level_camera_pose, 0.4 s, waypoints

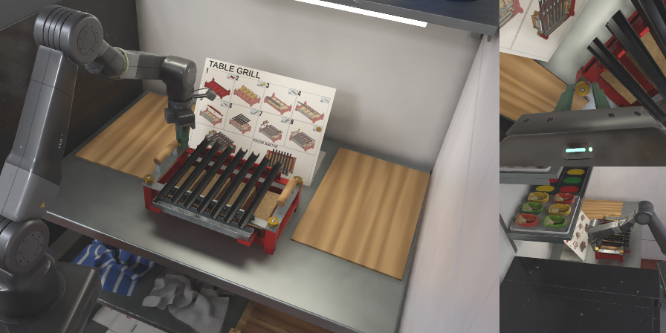R -147 866 1187, 0 100 0, 40 0 -92, 36. Base. Camera 982, 4 62 78, 100 -6 0
R463716547500600500540500408036 B500500500

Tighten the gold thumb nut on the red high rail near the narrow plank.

R463716547500600500595500470036
